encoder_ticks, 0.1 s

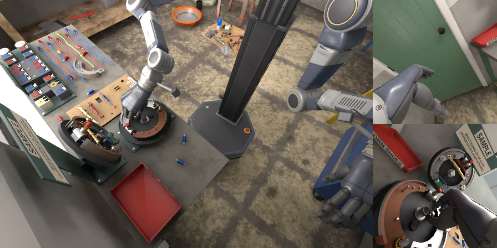R joints 58 57 -106 102 5 -67 63, 526 -221 51, 18 -20 -96, 98 -3 19, 7, tips 15 31 125, 15 62 126, 6 44 74, -10 40 66, -21 39 60. L joints 58 17 -12 114 39 -86 -32, 442 404 164, 29 0 -96, -96 0 -29, 96, tips 15 12 123, 21 -106 124, 4 -106 125, -13 -107 122, -28 -104 102. Torso joints 602. Base. Camera 700 138 640, -40 -27 -88, -59 81 2
2706,2691,842,3212,2109,1285,2765,7,15,31,125,15,62,126,6,44,74,-10,40,66,-21,39,60,2705,2242,1916,3340,2487,1070,1686,96,15,12,123,21,-106,124,4,-106,125,-13,-107,122,-28,-104,102,602,0,0,2048

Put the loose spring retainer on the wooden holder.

2707,2688,839,3209,2105,1289,2766,7,15,31,125,15,63,126,6,44,74,-10,40,67,-21,39,60,2704,2242,1916,3340,2487,1071,1686,96,15,12,123,21,-106,124,4,-106,125,-13,-107,122,-28,-104,102,602,0,0,2048
